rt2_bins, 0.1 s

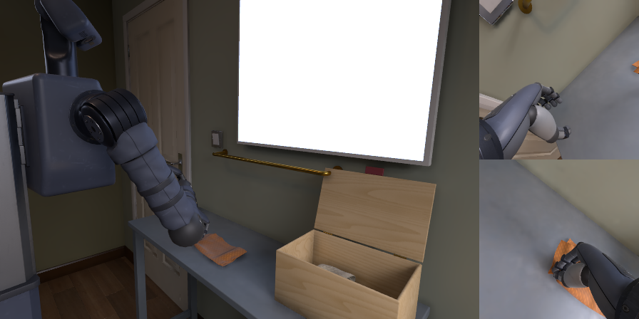R 471 -11 22, -22 9 -97, 96 -18 -23, 0, tips 14 46 124, 22 53 126, 4 49 124, -13 47 122, -28 49 109. L 580 240 153, 6 -2 -100, -94 34 -7, 51, tips 15 -14 124, 21 -80 126, 4 -80 126, -13 -80 121, -28 -82 109. Camera -224 -815 506, 77 62 -15, 63 -77 1

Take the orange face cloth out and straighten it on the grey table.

0 130 128 128 128 128 128 254 128 128 128 128 128 128 128 128 128 128 128 128 128 128 128 128 128 128 128 128 128 120 128 128 128 128 128 128 128 128 128 128 128 128 128 128 128
